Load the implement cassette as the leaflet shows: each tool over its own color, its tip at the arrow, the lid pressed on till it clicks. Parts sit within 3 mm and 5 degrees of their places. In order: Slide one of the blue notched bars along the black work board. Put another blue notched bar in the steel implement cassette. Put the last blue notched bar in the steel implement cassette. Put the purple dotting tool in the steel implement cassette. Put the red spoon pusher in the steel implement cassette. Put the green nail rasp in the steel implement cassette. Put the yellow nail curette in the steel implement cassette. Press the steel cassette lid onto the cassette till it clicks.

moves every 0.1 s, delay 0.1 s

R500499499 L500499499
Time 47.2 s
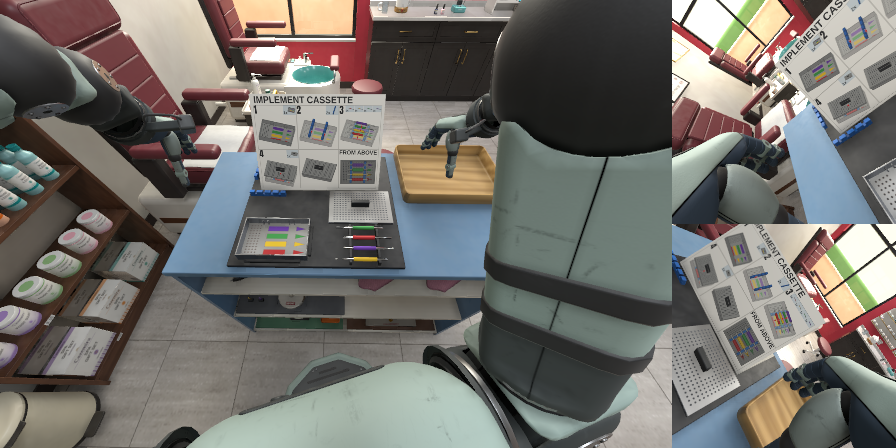C553 R556577352500600500473500596081t513490603i518589604m503590605r489590602e530507277 L430571338500600499526500404080t513510603i518411604m503411605r489410602e418510247

B501504496
B503513486
B506526473
B509538461
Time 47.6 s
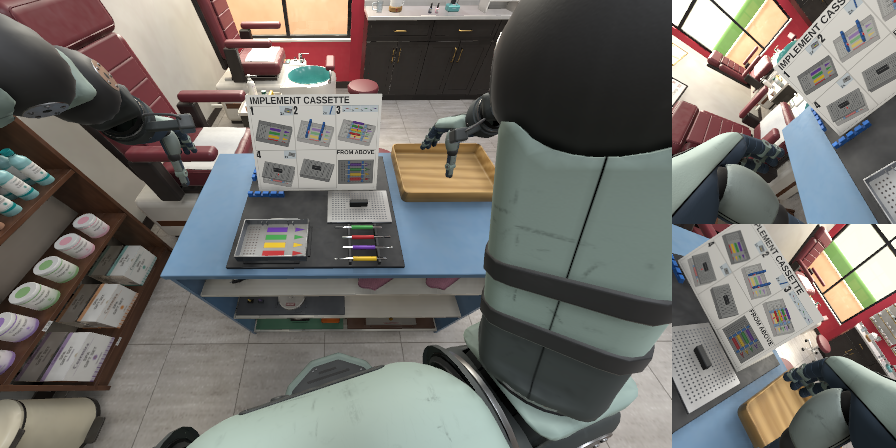C553 R556577352500600500473500596081t513490603i518589604m503590605r489590602e529507277 L429570338499600499526500404080t513510603i518411604m503411605r489410602e418510246

R494498498 B512547451
L495501498 B514553445
B514556442
B514554443
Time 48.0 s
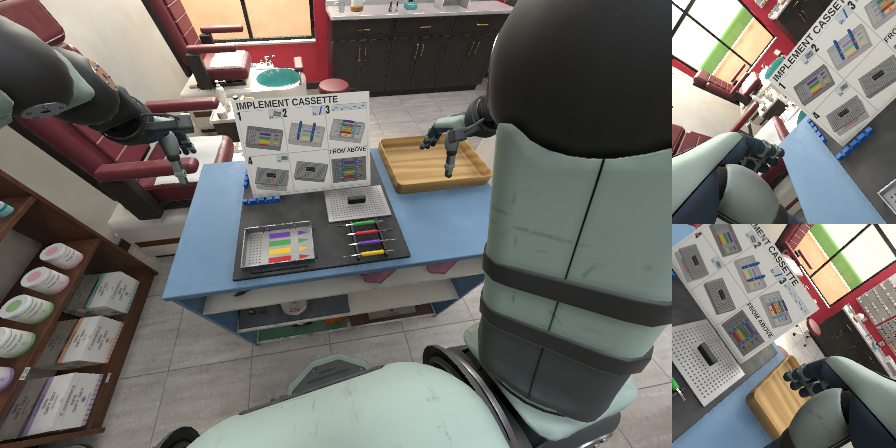C553 R556576352500600500473500596081t513490603i518589604m503590605r489590602e530507277 L429571338500600500527500404080t513510603i518411604m503411605r489410602e418511248

B513550447
B511543455
B508533466
B505521478
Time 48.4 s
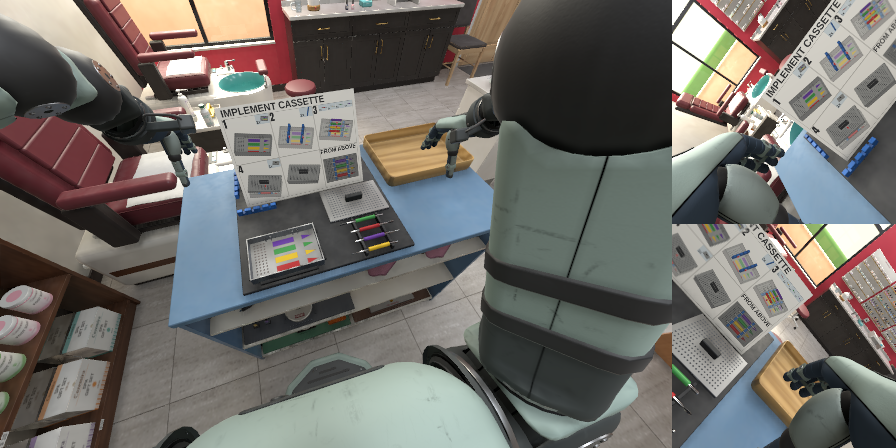C553 R556577352500600500474500596081t513490603i518589604m503590605r489590602e531507277 L430571338500600499526499404080t513510603i518411604m503411605r489410602e419510247

hold
hold
hold
hold
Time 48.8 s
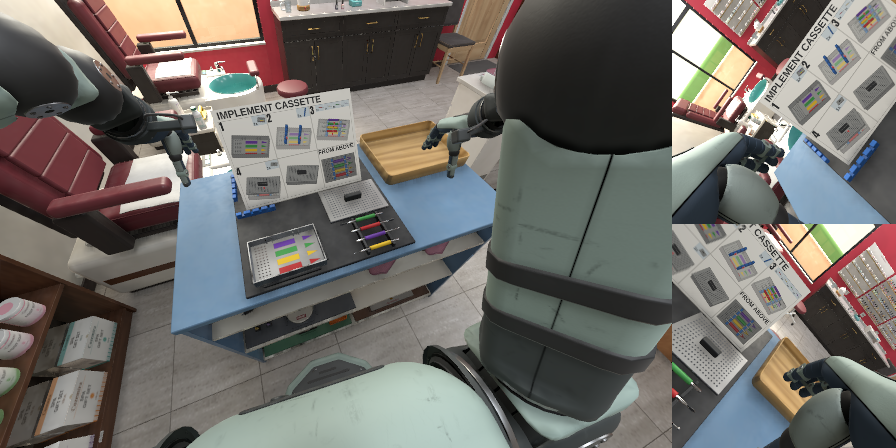C553 R557577352500600500474500596081t513490603i518589604m503590605r489590602e531507277 L430570338500600499526500404080t513510603i518411604m503411605r489410602e419510247

hold
hold
hold
hold
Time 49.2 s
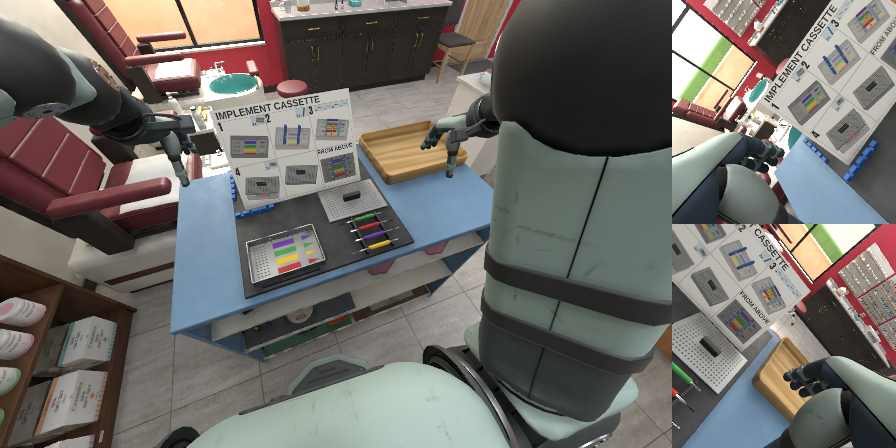C553 R556577352500600500473500596081t513490603i518589604m503590605r489590602e531507277 L430571338500600499527499404080t513510603i518411604m503411605r489410602e419510247

hold
hold
Lr500501500
Li501500500m501500500r500517501
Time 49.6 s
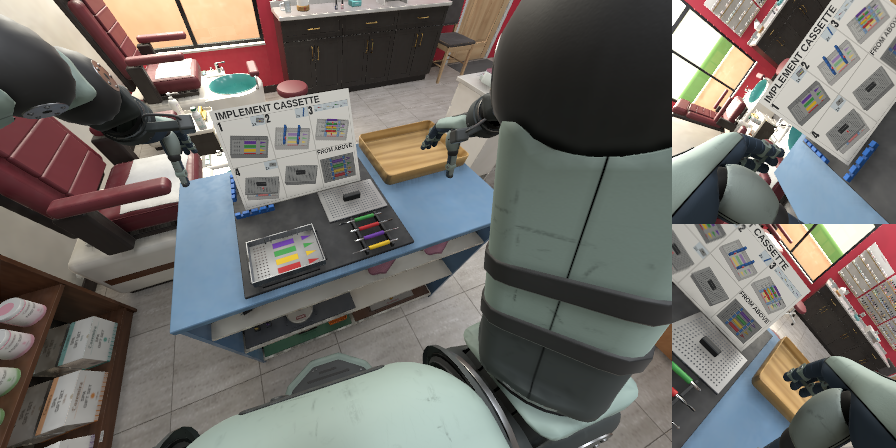C553 R556577352500600500473500596081t513490603i518589604m503590605r489590602e530507277 L429571338500600499526500404080t513510603i518411604m503411605r489410602e418510247

Li502500500r501544490
Lm502500500r502554465
Lr502539456
hold
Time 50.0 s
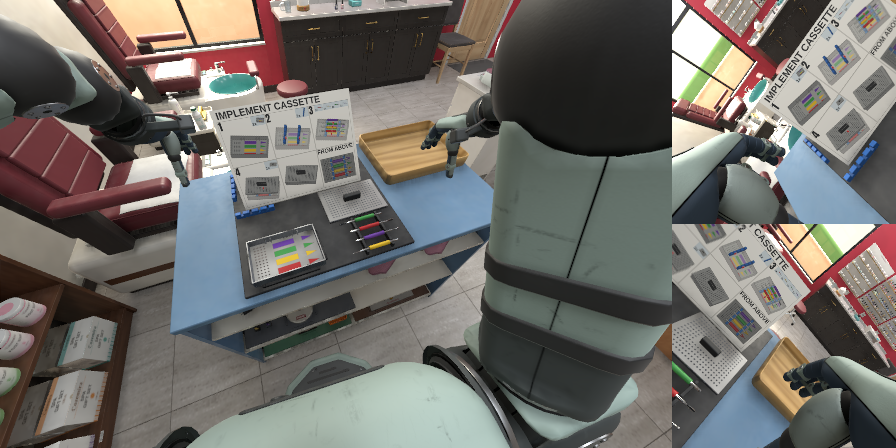C553 R556577352500600500473500596081t513490603i518589604m503590605r489590602e530507277 L429571338500600499526499404080t513510603i519411604m505411605r491461583e418510247

hold
Lr500501495
Lr500499496
Rr500499500
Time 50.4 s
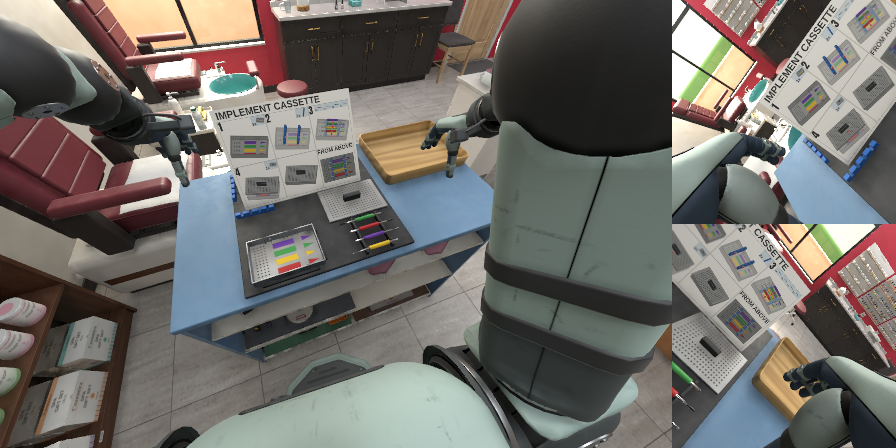C553 R556577352500600500473500596081t513490603i518589604m503590605r489590602e530507277 L429571338500600499526499404080t513511603i520411604m505411605r492467558e418510247

Ri501500500m501500500r500483501
Ri502500500r501456489
Rm502500500r502446464
Rr502462455
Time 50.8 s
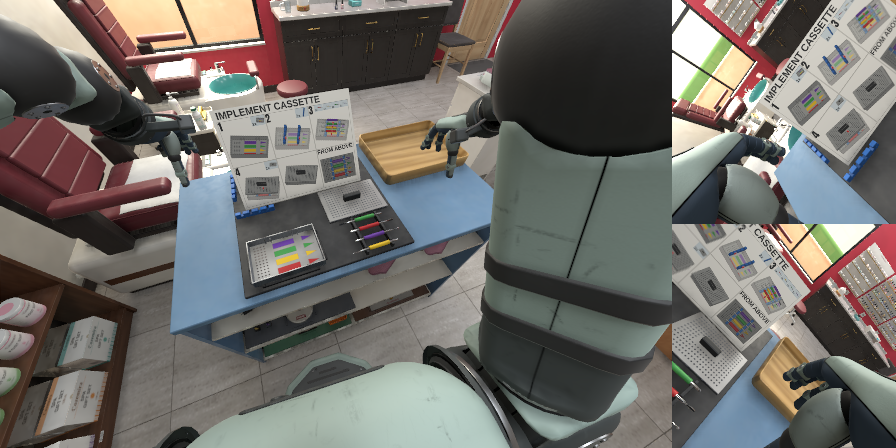C553 R556577352500600500473500596081t513490603i519589604m504590605r490560599e530507277 L429571338500600499526499404080t513511603i520411604m505411605r492466556e418510247

Rr501486464
Rr501499484
Rr500500495
Rr500500498
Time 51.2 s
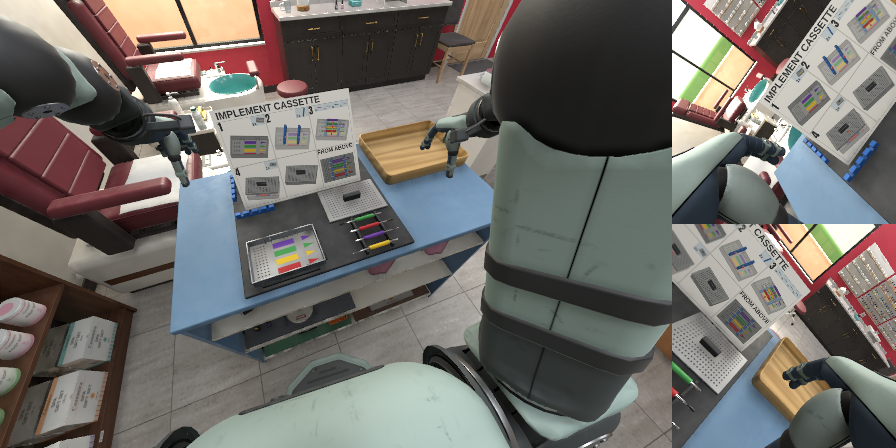C553 R556577352500600500473500596081t513489603i520589604m505590605r492534557e530507277 L429571338500600499526499404080t513511603i520411604m505411605r492466556e418510247

Re507496496
Re515492490
Re518491488
R499500498t500501500i500496501m500499500e518493489 L500500499t500499500i500504501m500501500
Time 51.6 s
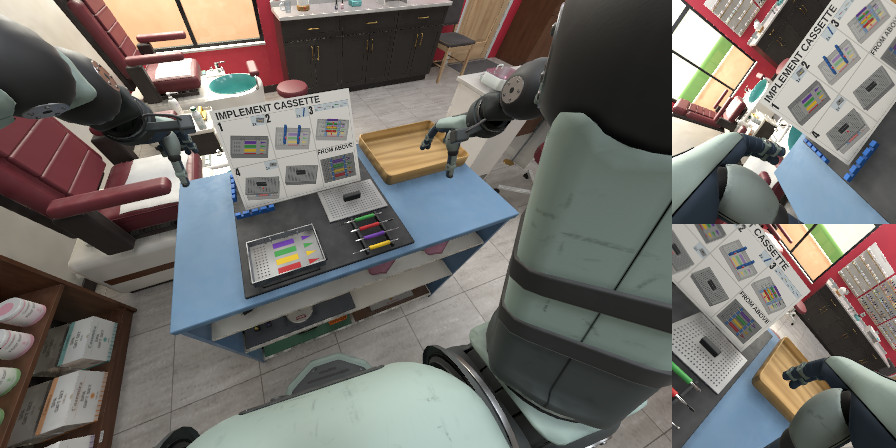C553 R556577352500600500474500596081t513489603i520589604m505590605r491534556e534505274 L430571338500600499526499404080t513511603i520411604m505411605r492466556e418510247

R493502499t500505501i500493501m500495500e508497494 L499505501500504502500t500495501i500508501m500505500
R484505501501500500500t500508501i500490501m500492500 L498511505500509504500t500492501i500510501m500508500
R472510503t500510501i500489500m500489500 L496520510501515506500t500490501i500511500m500511500
R462514504501499500500t500511500i500489500m500489500 L494528513502521508500t500489500i500510500m500511500
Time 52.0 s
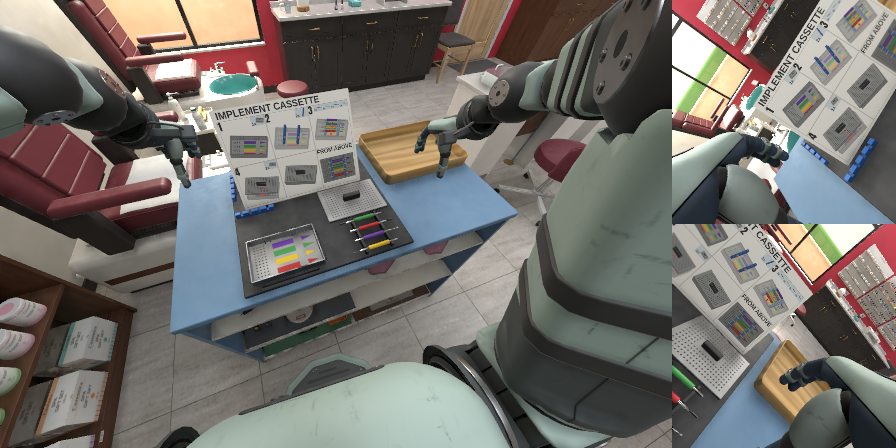C553 R551578353500600501474499596074t513495604i520580606m505584605r491534556e536503271 L429574340495600500517501401074t513505604i520420606m505416605r492466556e417511249

R456516504502499500500t500511500i500489500m500489500e479506501 L494533514503525510500t500489500i500511500m500511500
R454517504502499501500t500511500i500489500m500489500e482506500 L494536515505527511500t500489500i500511500m500511500
R455517504502500501500t500511500i500489500m500489500e489504501 L494537515506528510500t500489500i500511500m500511500
R454517504502500501500t500512500i500489500m500488500e495502502 L494537515507529510500t500488500i500511500m500512500
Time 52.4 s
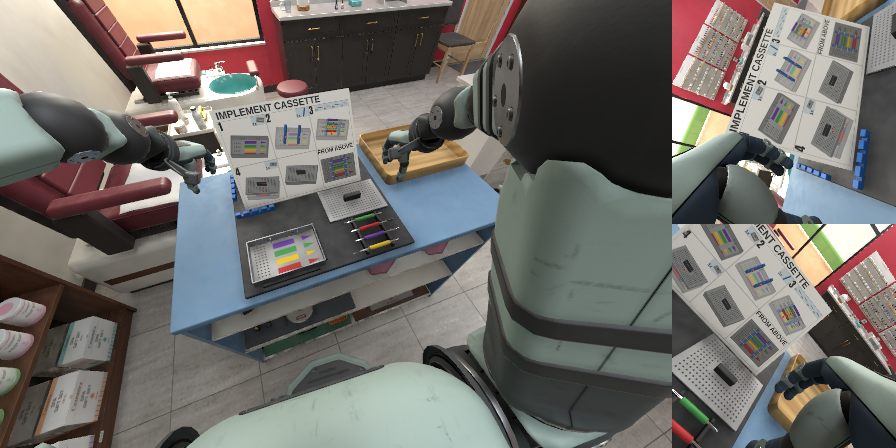C553 R532586355499600503472497596048t513508604i520567606m505570605r491534556e528506271 L426589347482598509477505403047t513492604i520433605m505430605r492466556e412517254

R454516504502499501500t500511500i500489500m500488500e499502505 L493537516509528509500t500489500i500511500m500512500
R454517504502499501500t500510500i500495500m500489500e500504510 L493538516510528508500t500490500i500506500m500511500
R455517505503499500500t500508500i500496500m500495500e499505514 L492537516510528508500t500492500i500504500m500505500
R455517505t500503500m500496500e498507518 L492538516511528507500t500497500m500504500
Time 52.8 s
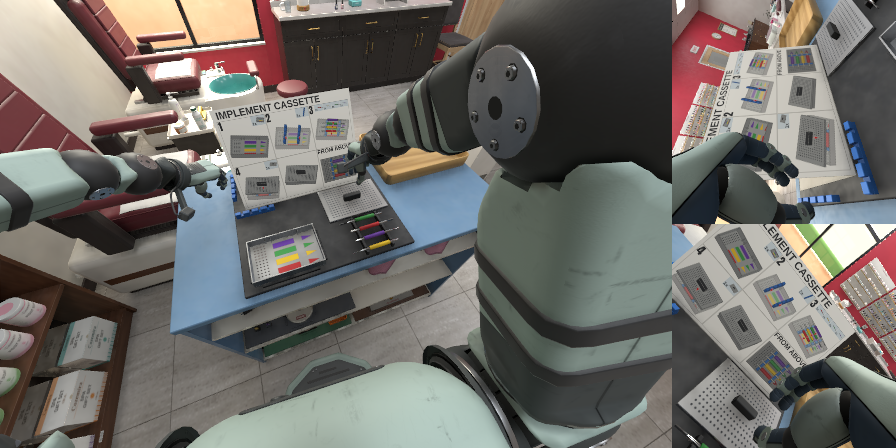C553 R511594358498600506472494596023t513521605i520556606m505556605r491534556e526507273 L423606355478593531438511423023t513479605i520444606m505444605r492466556e403529260

R454517505502500501500i500498500e497510522 L492538516512528505500i500502500
R454517505502499501500t501509497i500494498m500494498r500500499e496513525 L491537517511527504500t501491497i500506498m500506498r500500499
R455517504502499501500t500502500i500499500m500499500r501500500e494516526 L490528523510523502500t500498500i500501500m500501500r500501500
R456517504503499501500i500501500m500501500r501500500e491520527 L489518530509518501500i500499500m500499500r500501500
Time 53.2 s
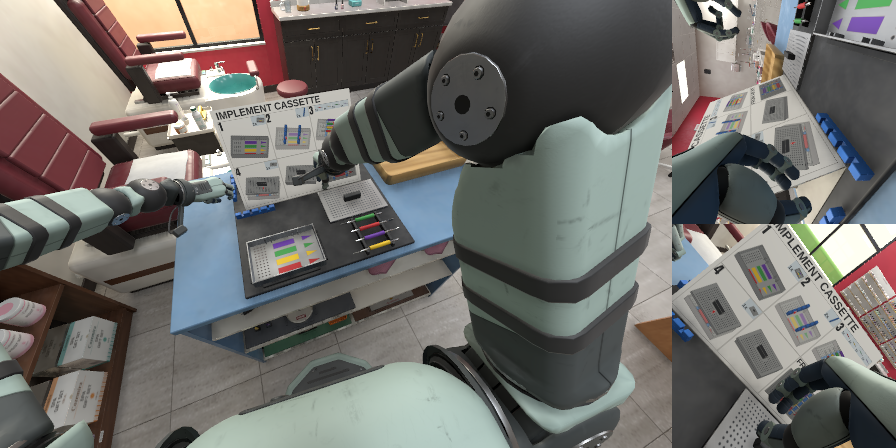C553 R493601360498600508471491595017t513524604i520553605m505553605r491534555e526511281 L419621363487585550413515452017t513476604i520447605m505447605r492466555e398546268

R456517505r500500501e489524528 L488507533505511501500r500500501
R455517505502500501500e486528528 L488499533
R455517504502500501500e484532527 L491503526501500500500
R455517504503499501500e481536524 L495514516
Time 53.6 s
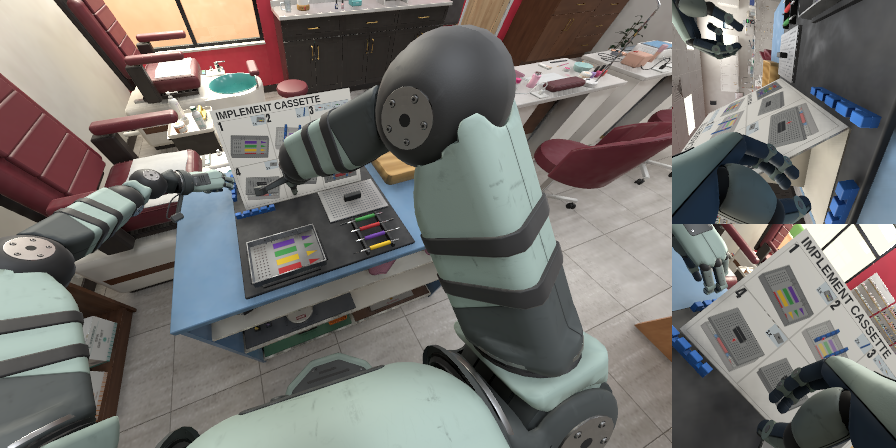C553 R469610362496599511470488595017t513525605i520554605m505554605r492534556e521520292 L413626379497581559406517470016t513475605i520446605m505446605r492466556e403565279

R454517504e479540521 L497518506
R454516504502499501500e476544517 L500515500
R456517505503499501500e474548512 L501507499
R463515504e475545505 L502501498
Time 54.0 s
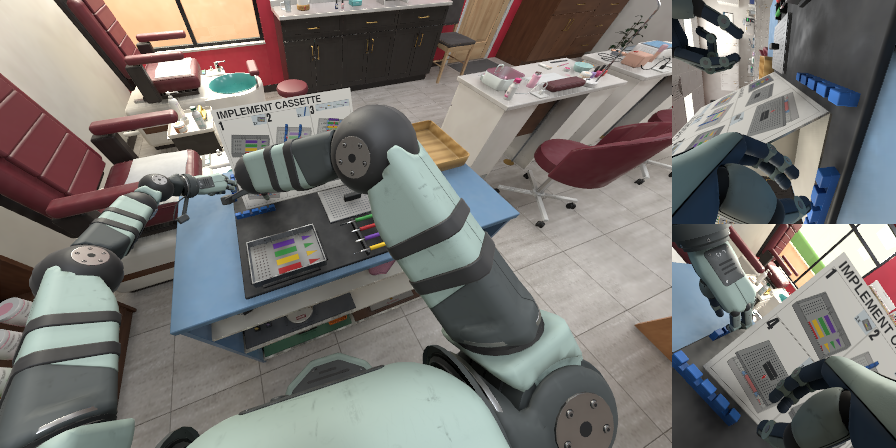C553 R449617365496599514469485594017t513525605i520554605m505554605r492534556e512537301 L412633382497581559406518470017t513475605i520446605m505446605r492466556e408578283

R481508501
R496501499
hold
hold
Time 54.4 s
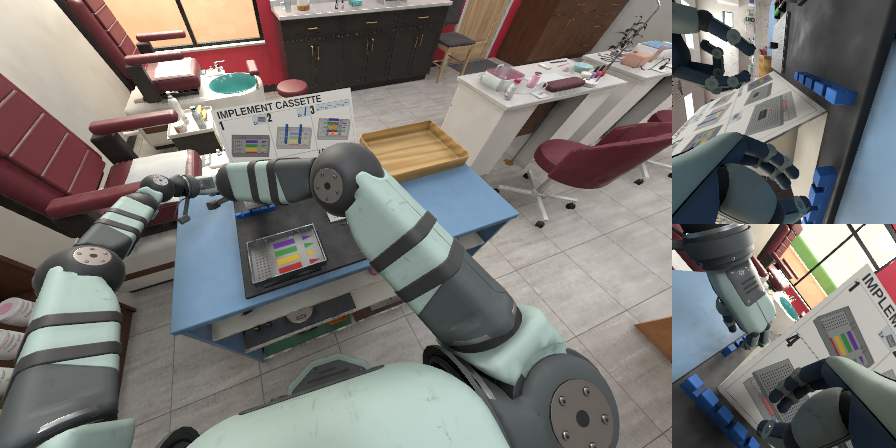C553 R441621366496599515469484594017t513525605i520554605m505554605r492534556e506548302 L412634382496581559406518470017t513475605i520446605m505446605r492466556e408578283

hold
hold
hold
R503498498 L503498496
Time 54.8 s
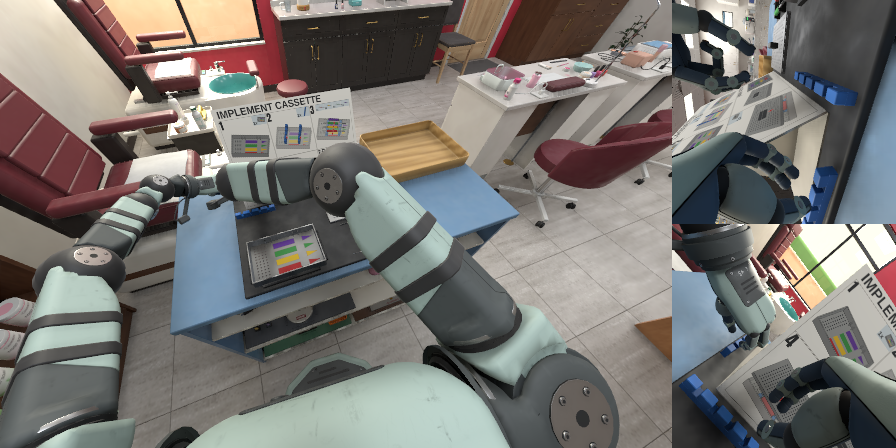C553 R441621366495599516469484594017t513525605i520554605m505554605r492534556e505548302 L412634382496581559406518470017t513475605i520446605m505446605r492466556e408579283

R503498498 L504497495
hold
hold
hold
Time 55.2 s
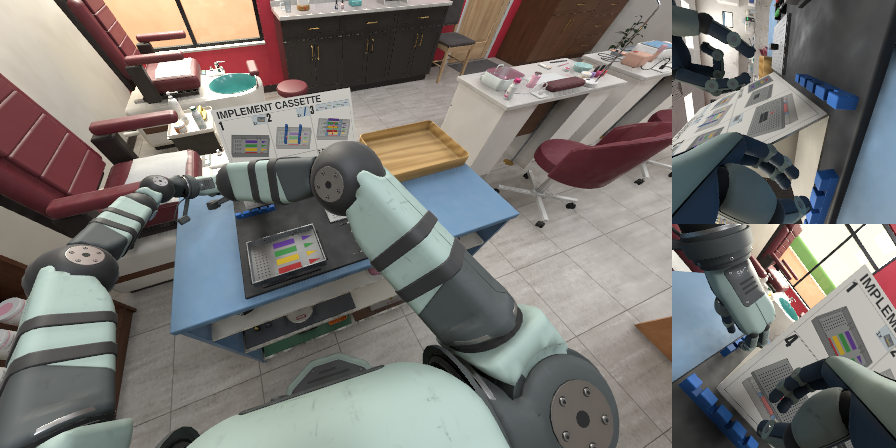C553 R441620366495599516469484594017t513525605i520554605m505554605r492534556e506548302 L412633381496581559406518470017t513475605i520446605m505446605r492466556e407577282

hold
Re503509507 L502499498
Re507514512
R502499500e508516512
Re507517511
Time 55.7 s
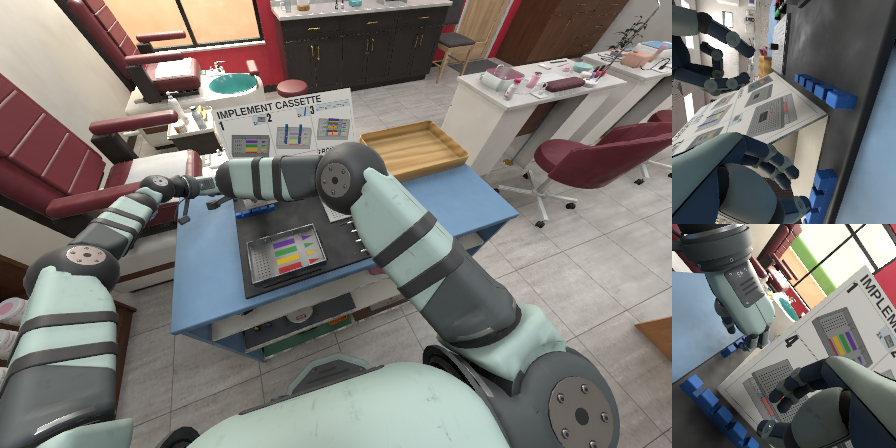C553 R441620366495599516469484594017t513525605i520554605m505554605r492534556e507550305 L412633381496581559406518470017t513475605i520446605m505446605r492466556e407577282

Re507518510
R502499499500500501500e507519511
R502499499e506518509
Re504519507 L502498498
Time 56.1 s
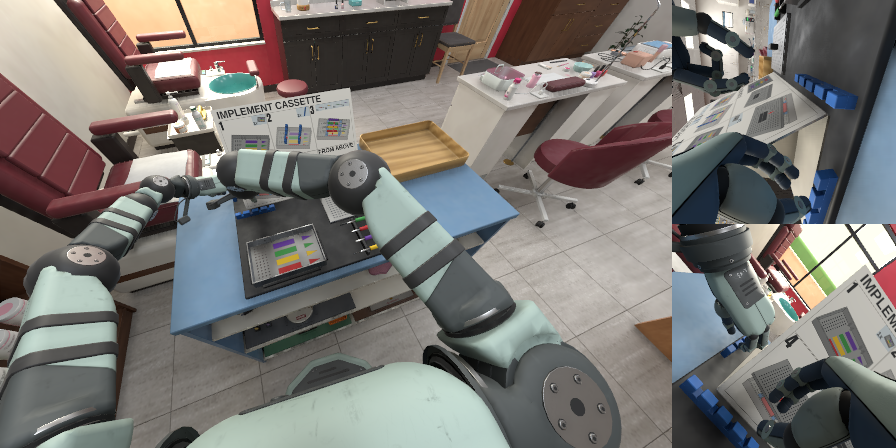C553 R441621366495599516469484594017t513525605i520554605m505554605r492534556e511557310 L412634381496581559406518470017t513475605i520446605m505446605r492466556e407577282

Re504520506
R501499499e503520505
Re502520504
Re503521503
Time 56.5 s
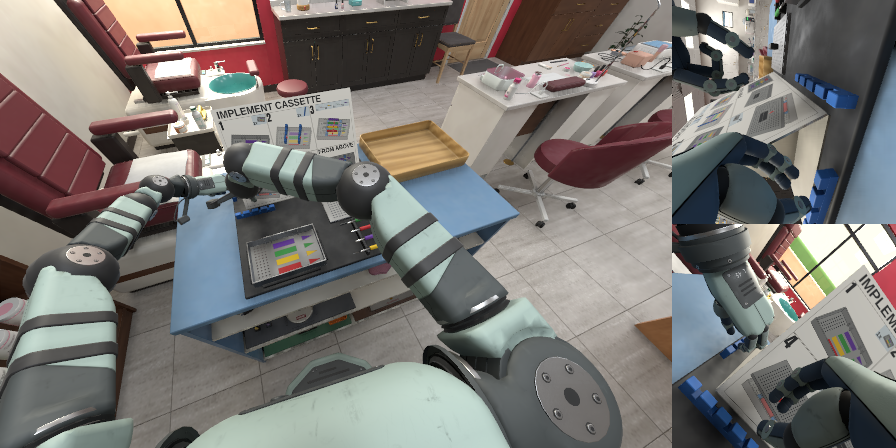C553 R441621366495599515469484594017t513525605i520554605m505554605r492534556e514565313 L412633381496581559406518470017t513475605i520446605m505446605r492466556e407577282

R502499499e502519503
R502499499501500500500e502519502
R498504499e498515498
R493510500e491509495
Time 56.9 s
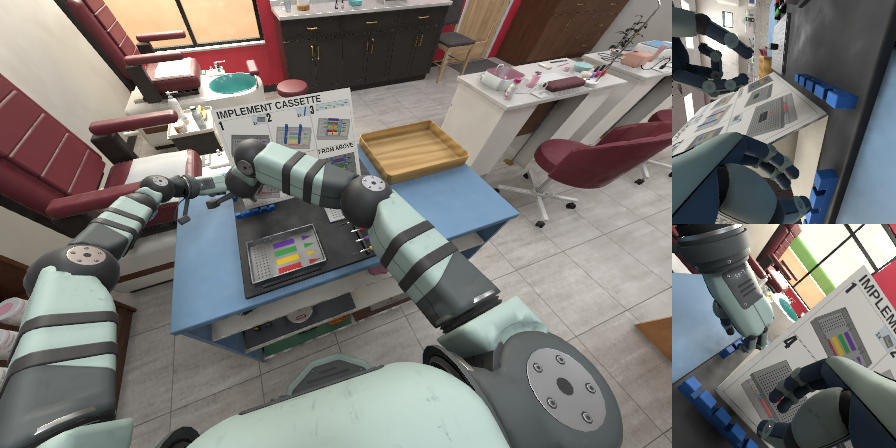C553 R441620366495599516469484594017t513525605i520554605m505554605r492534556e515573314 L412633381496581559406518470017t513475605i520446605m505446605r492466556e407577282

R488515501501500501500
R487519501
R492519500
R498516499
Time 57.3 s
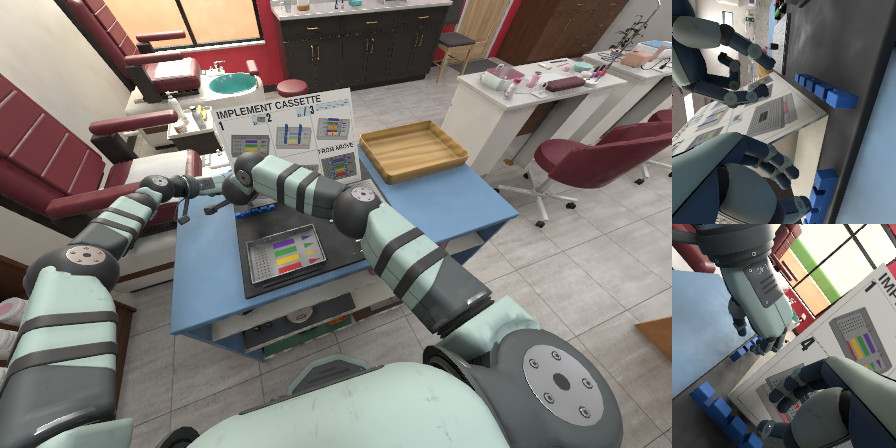C553 R436627367495599516469483594017t513525605i520554605m505554605r492534556e511577311 L412633381496581559406518470017t513475605i520446605m505446605r492466556e407577282

R501509499
hold
hold
R502499498
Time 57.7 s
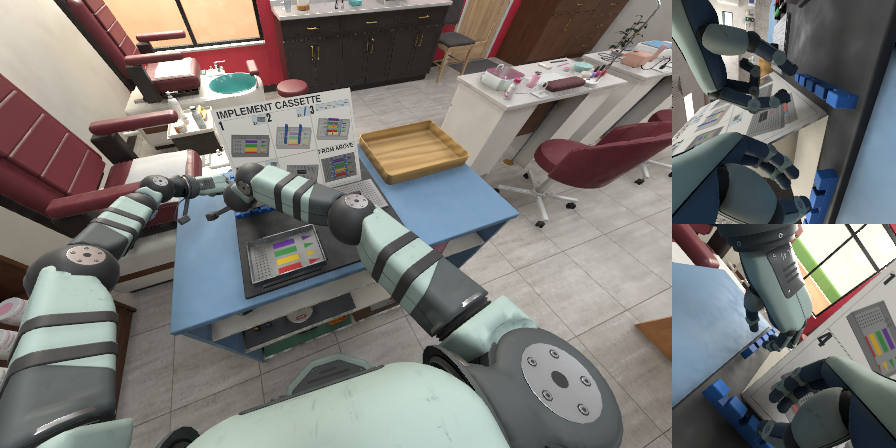C553 R435632367495598517469483593017t513525605i520554605m505554605r492534556e509579310 L412633381496581559406518470017t513475605i520446605m505446605r492466556e407577282

hold
L502499498
R502501500496500499500 L503502501
R502503501491500498500 L505505503
R502505502490499497500e476495480 L505508501
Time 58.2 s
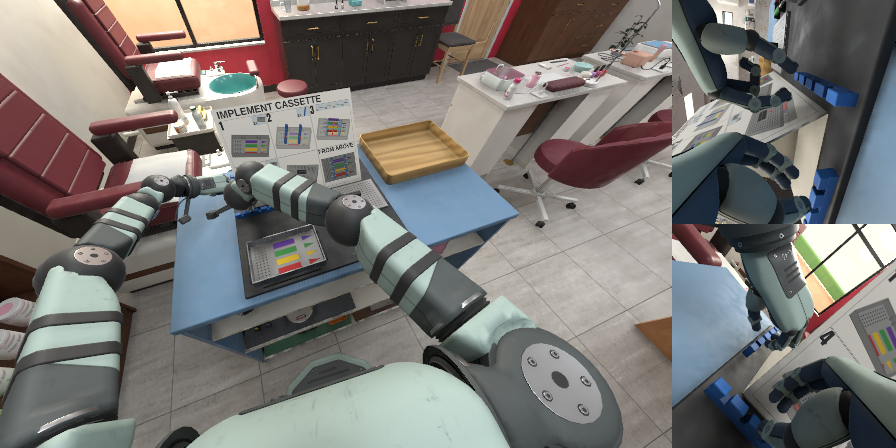C553 R435633367496599512469487594017t513525605i520554605m505554605r492534556e508579310 L413634382496581559406518470017t513475605i520446605m505446605r492466556e408578283

R502506501492499498500e481499483 L504509498
R505511499494500498500e491506493 L504509496500501501500
R506515498496500498500e500513499 L505509495
R507515499e504514502 L505507495
